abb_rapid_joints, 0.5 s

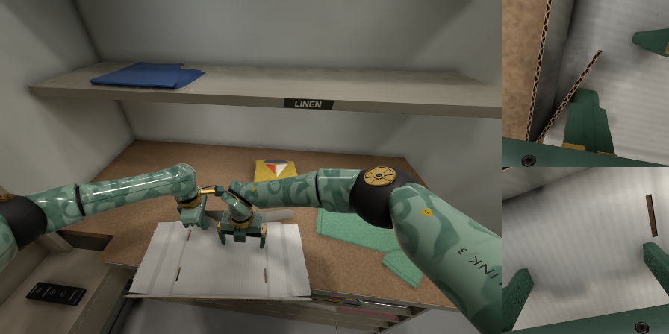R joints 89 -8 -120 65 -105 71 -125, 458 64 15, 0 0 -100, -1 -100 0, 109. L joints 71 41 -85 90 99 -84 -11, 495 194 30, 1 -15 -99, -100 -9 0, 0. Torso joints 338. Base. Head 6 40. Camera 149 8 584, 76 7 -64, 10 -100 0
T_ROB_R: MoveAbsJ [89.0,-8.4,-119.8,65.5,-105.0,71.5,-124.6], vmax, fine, tool0;
T_ROB_R: g_MoveTo 108.9;
T_ROB_L: MoveAbsJ [70.8,40.7,-85.4,89.8,99.5,-83.8,-11.4], vmax, fine, tool0;
T_ROB_L: g_MoveTo 0.0;
Set_torso [337.8];
Set_base [0.0,0.0,0.0];
Set_head [5.6,40.2];

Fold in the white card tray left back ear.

T_ROB_R: MoveAbsJ [88.6,-8.8,-120.2,64.5,-105.2,71.5,-124.3], vmax, fine, tool0;
T_ROB_R: g_MoveTo 109.1;
T_ROB_L: MoveAbsJ [71.1,40.5,-85.2,89.5,99.9,-84.2,-11.4], vmax, fine, tool0;
Set_base [0.1,0.0,0.0];
